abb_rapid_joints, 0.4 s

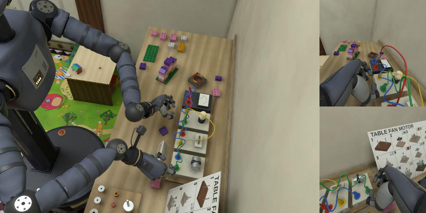R joints 74 53 -91 106 22 -54 133, 644 -211 130, 45 53 -72, 76 -65 1, 12, tips 17 28 107, 17 66 108, 6 43 74, -10 40 66, -21 39 60. L joints 64 2 -81 74 9 -115 164, 638 35 116, 71 7 -70, 4 -100 -6, 12, tips 17 -28 106, 17 -66 108, 7 -44 74, -10 -40 66, -21 -39 59. Torso joints 683. Base. Camera 644 -663 1104, -6 58 -81, 99 15 4
T_ROB_R: MoveAbsJ [73.9,52.6,-91.2,106.1,22.3,-54.1,133.3], vmax, fine, tool0;
T_ROB_R: g_MoveTo 11.6;
T_ROB_R: Set_thumb [17.3,28.1,106.5];
T_ROB_R: Set_index [17.4,66.0,107.6];
T_ROB_R: Set_middle [6.3,43.3,74.3];
T_ROB_R: Set_ring [-10.2,40.3,66.1];
T_ROB_R: Set_little [-21.4,39.1,59.6];
T_ROB_L: MoveAbsJ [64.4,2.4,-81.1,74.5,9.5,-114.9,164.5], vmax, fine, tool0;
T_ROB_L: g_MoveTo 11.9;
T_ROB_L: Set_thumb [17.5,-27.9,106.0];
T_ROB_L: Set_index [17.3,-65.9,107.9];
T_ROB_L: Set_middle [6.5,-43.8,73.9];
T_ROB_L: Set_ring [-9.6,-40.3,66.3];
T_ROB_L: Set_little [-21.3,-39.3,59.2];
Set_torso [683.0];
Set_base [0.0,0.0,0.0];

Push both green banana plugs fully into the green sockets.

T_ROB_R: MoveAbsJ [76.0,53.5,-91.3,111.0,25.0,-58.7,132.0], vmax, fine, tool0;
T_ROB_R: g_MoveTo 11.7;
T_ROB_R: Set_thumb [17.4,27.7,106.8];
T_ROB_R: Set_index [17.3,65.5,107.4];
T_ROB_R: Set_middle [6.2,43.4,73.9];
T_ROB_R: Set_ring [-10.3,40.6,65.4];
T_ROB_R: Set_little [-21.1,39.2,59.9];
T_ROB_L: MoveAbsJ [73.1,10.2,-91.0,87.0,23.8,-114.0,170.8], vmax, fine, tool0;
T_ROB_L: g_MoveTo 12.5;
T_ROB_L: Set_thumb [17.1,-27.7,106.2];
T_ROB_L: Set_index [17.4,-65.8,108.2];
T_ROB_L: Set_middle [6.5,-43.9,73.7];
T_ROB_L: Set_ring [-9.7,-40.4,65.5];
T_ROB_L: Set_little [-20.9,-39.5,58.4];
Set_base [-0.1,0.0,0.0];
